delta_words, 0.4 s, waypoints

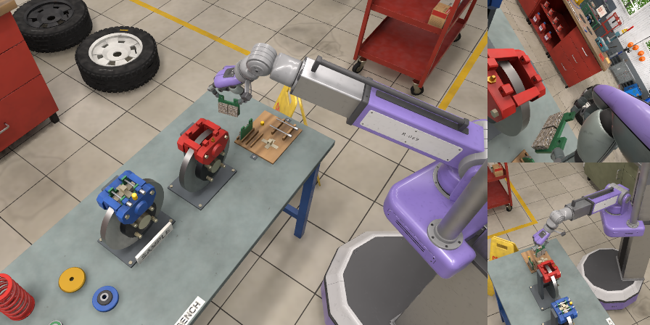R -49 905 936, 8 98 20, -94 1 35, 33, tips 15 10 115, 15 83 113, 7 32 71, -8 28 65, -17 31 57. Base. Camera 1214, 0 79 61, 100 0 0

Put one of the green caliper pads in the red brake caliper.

R left 29 up 33 near 28 ccw 29 close 15t501512499i501489499m500500500r500500499l501500501
